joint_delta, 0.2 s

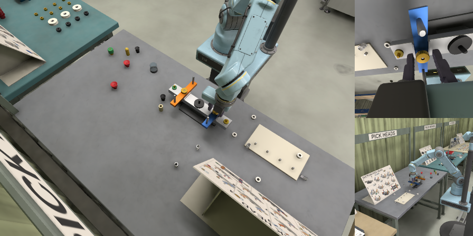R joints -45 34 -25 98 0 61 -6, 520 238 90, 0 -1 -100, 6 -100 1, 36. Torso joints 480. Base. Camera 950 380 775, -40 -31 -86, -63 77 1

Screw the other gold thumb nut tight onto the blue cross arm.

R536481559520464476280500 T501
